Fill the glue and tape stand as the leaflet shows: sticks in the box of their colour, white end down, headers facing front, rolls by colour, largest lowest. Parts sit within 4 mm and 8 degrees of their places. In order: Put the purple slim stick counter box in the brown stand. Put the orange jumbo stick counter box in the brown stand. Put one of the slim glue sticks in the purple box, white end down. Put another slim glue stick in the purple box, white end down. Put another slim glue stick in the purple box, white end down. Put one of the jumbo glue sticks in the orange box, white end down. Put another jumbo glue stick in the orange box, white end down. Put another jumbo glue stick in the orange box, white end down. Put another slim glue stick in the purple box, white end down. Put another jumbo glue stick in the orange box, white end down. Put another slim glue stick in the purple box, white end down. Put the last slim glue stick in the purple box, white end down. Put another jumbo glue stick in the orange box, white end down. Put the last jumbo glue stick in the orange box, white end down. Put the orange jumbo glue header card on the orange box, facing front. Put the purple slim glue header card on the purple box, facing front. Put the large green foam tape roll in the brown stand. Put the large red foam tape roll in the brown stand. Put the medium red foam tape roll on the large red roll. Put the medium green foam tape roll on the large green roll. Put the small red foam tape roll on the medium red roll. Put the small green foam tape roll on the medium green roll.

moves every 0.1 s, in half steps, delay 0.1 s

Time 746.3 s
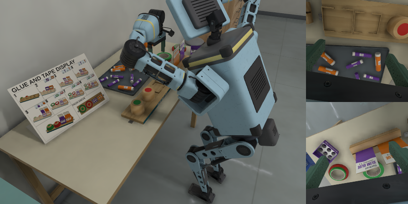C539 R574642596500600501442500418110e650591609 L505651539500600501442501419110e478612468

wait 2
R502500502
R504498508500502502500
R507496514
R511494518500504502500e518504495
R513494521502504504500e524504491
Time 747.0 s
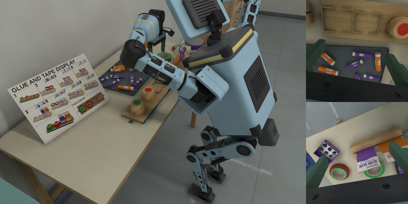C539 R574642598499600500442500419110e651593610 L505651539500600501442501419110e478612468

R517492525502504504500e528508495
R521492529500506504500e530514497
R524492533500506506500e534518496
R526494535500506506500e536520496
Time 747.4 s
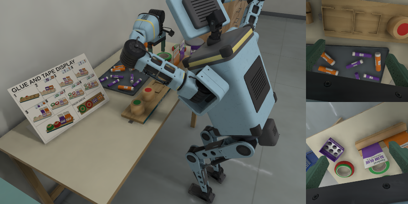C539 R578640603496600501439498421110e657595609 L505651539500600501442501419110e478612468

R530494537500508506500e538522496
R532496539500506508500e540528498
R534500538500506508500e540532498
R536502540498506508500e538534498
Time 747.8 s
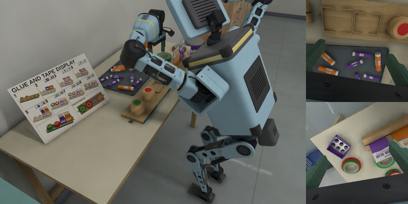C539 R584639612490599501435494424110e665600608 L505651539500600501442501419110e478612468

R538504538498504508500e538538500
R538508538498504506500e536542502
R536514536496502506500e530546505
R534518536494500506500e528550507
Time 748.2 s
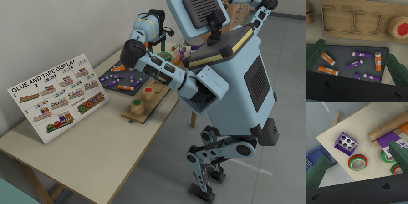C539 R593639620483599500433489427110e674609608 L505651539500600501442501419110e478612468

R530522535494500508500e524552509
R525526531494498506500e521552511
R521530527494494506500e513552513
R515532527496492504500e509554516
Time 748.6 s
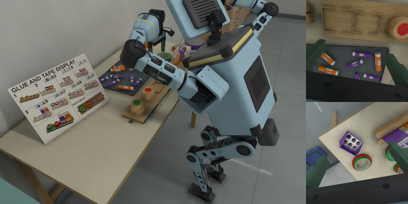C539 R600644628477597495434481427110e680621611 L505651539500600501442501419110e478612468

R511532525496492504500e501554520
R505532522496490504500e497552520
R497534518496486502500e489550525
R493534516496484500500e483546527
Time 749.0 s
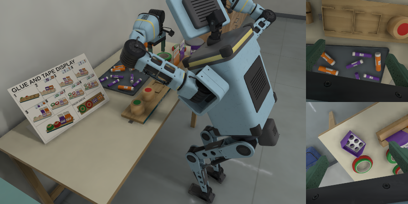C539 R602651634473596490440475424110e681633614 L505651539500600501442501419110e478612468

R487530515498484500500e479542527
R483528513500484500500e473534527
R478526511500482498500e473526525
R476522509502480498500e471522527
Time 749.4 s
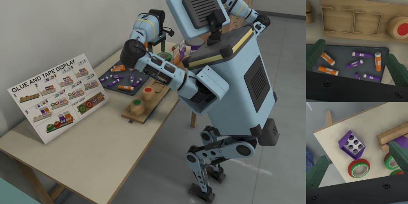C539 R600658637474595485450473417110e676642620 L505651539500600501442501419110e478612468

R474518507504480496500e467520526
R474514507506482496500
R474512507506482494500
R474508507506482494500e463504522
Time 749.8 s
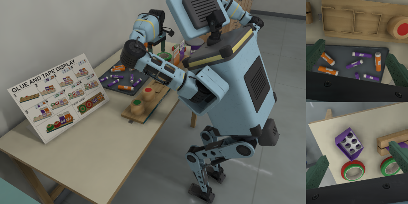C539 R594662639479596484463477410110e669646626 L505651539500600501442501419110e478612468

R476504507508482494500e467496518 Le502496500
R478502505510484492500e469492515
R478496507510484492500e467488516 Le502498500
R480496507510484492500e471486511
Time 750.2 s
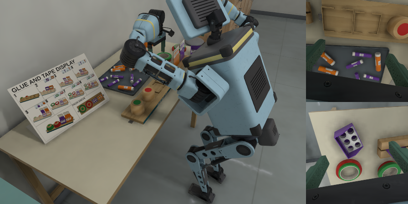C539 R589664641486598487473483405110e662646630 L505651539500600501442501419110e478611468

R484494507510486492500e476486507
R486494505508490494500e478484507
R488492507508490494500e480486507
R490492506510492494500e482486505
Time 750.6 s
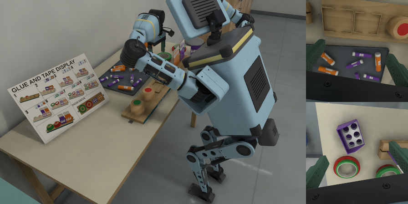C539 R585663642493599492483491402110e656642632 L505651539500600501442501419110e478611468

R492494506508492494500e482486505
R494492504506494494500e488486503
R496494504506496496500
R496496504506496498500
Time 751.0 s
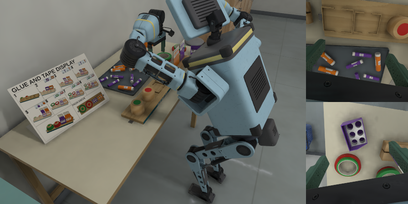C539 R583661643498600497488497401110e652639633 L505651539500600501442501419110e478611468

R498496502
R498496500502498498500
hold
R500500500
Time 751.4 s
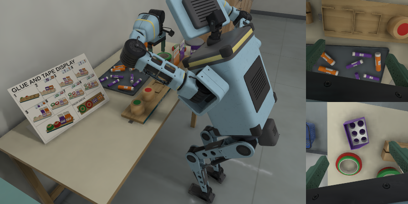C539 R583660644500600500491500400110e651638634 L505651539500600501442501419110e478611468

hold
hold
R500520500500500500474 L489502482500500502500
R500542500 L478506461502500504500
R500564500 L467508439504500504500
